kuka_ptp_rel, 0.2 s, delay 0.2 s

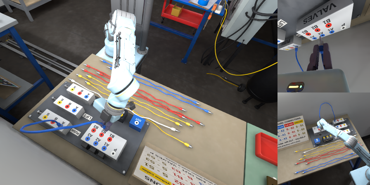R joints -42 48 -19 52 -27 70 31, 687 349 133, 49 -10 -87, 25 97 2, 12. Torso joints 413. Camera 833 500 665, -54 -17 -82, -43 90 9

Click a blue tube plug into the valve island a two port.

PTP_REL {A1 0.61, A2 1.21, A3 -0.20, A4 -0.74, A5 0.03, A6 -2.03, A7 0.52}
GRIP(6.7)
